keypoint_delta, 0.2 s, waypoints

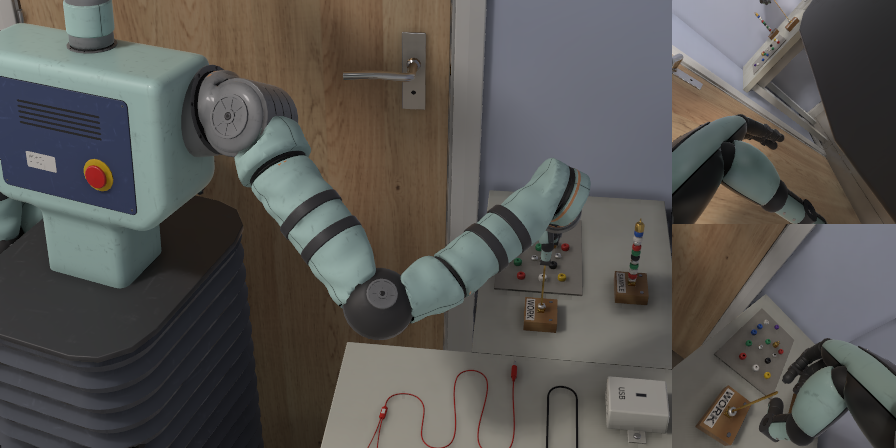R 277 977 1307, 0 100 0, 28 0 96, 12, tips 15 22 90, 14 56 91, 5 37 62. L -328 1021 1592, 0 100 0, -100 0 0, 81, tips 13 10 103, 18 -89 104, 3 -90 105. Base. Camera 1102, -2 57 82, 100 4 0

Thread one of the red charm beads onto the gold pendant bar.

R496494522495499497504499504t500499500i500500500m500500500 L500500500500500500500500500t500500500 B500500500
